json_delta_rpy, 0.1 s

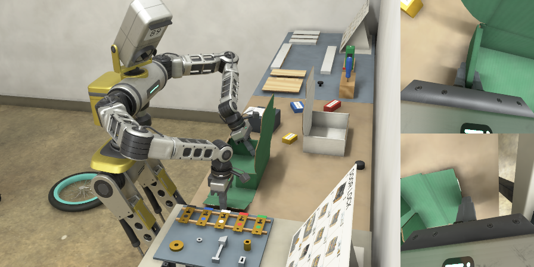R 437 -255 35, 0 -1 -100, -1 -100 1, 0. L 452 145 23, 49 0 -87, 0 -100 -1, 9. Base. Camera 837 -1519 989, -31 84 -46, 95 31 -6

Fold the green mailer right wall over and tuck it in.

{"right": {"position": {"x": 0.0, "y": 1.5, "z": 4.7}, "rotation": {"roll": 3.5, "pitch": -0.1, "yaw": -0.3}}, "left": {"grip": 0.00}}
